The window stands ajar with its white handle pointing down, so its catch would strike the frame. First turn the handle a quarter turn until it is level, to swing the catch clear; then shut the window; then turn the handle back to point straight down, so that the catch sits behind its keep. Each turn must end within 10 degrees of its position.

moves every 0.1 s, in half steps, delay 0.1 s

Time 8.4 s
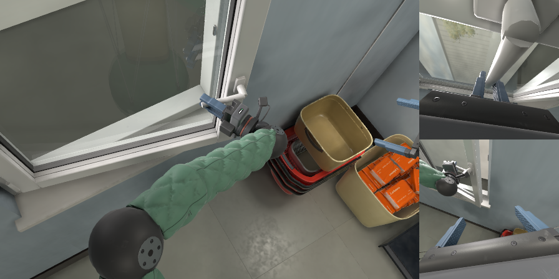C566 R620698351437554555552477582110e727693219 L506720380417501556500600499017e474657268

L467488587503484499500e546570559
L465488581502484501500e545572556
L470488563502488501500e539564546
R498496495 L476488544502492501500e521562541
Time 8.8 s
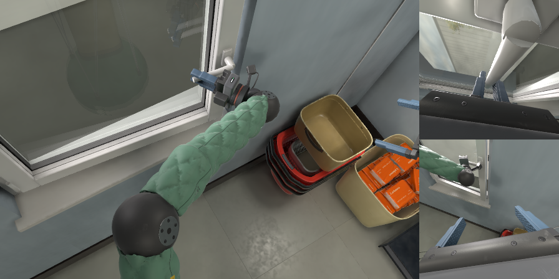C566 R620698351437554555552477582110e727693219 L499720399410501544500600499017e480669278

L484488525502496501500e508558536
L490488515502498501500e506550531
L493488510
L493488510502500501500
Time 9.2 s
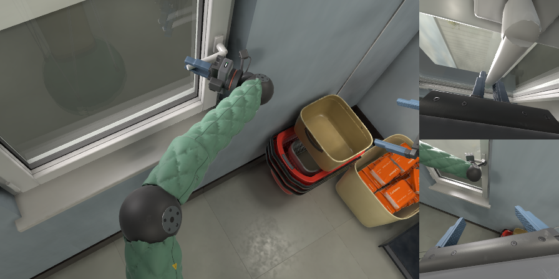C566 R620698351437554555552477582110e727693218 L495720407408501539500600499017e480677283

L493488510502498501500
L493488510
L495488504
hold
